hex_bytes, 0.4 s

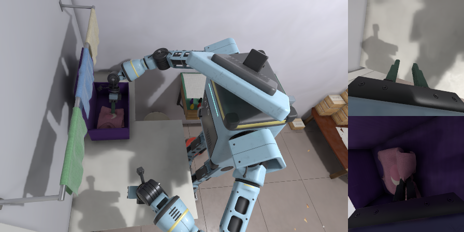R -237 1100 754, -3 83 -56, -15 55 82, 5. L -40 979 238, -28 93 22, 96 26 11, 34. Base. Camera 1139, 11 82 56, 99 -13 0

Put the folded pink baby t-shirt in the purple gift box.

8008008007F87FF7FEBAB800800800800800800B11800800800
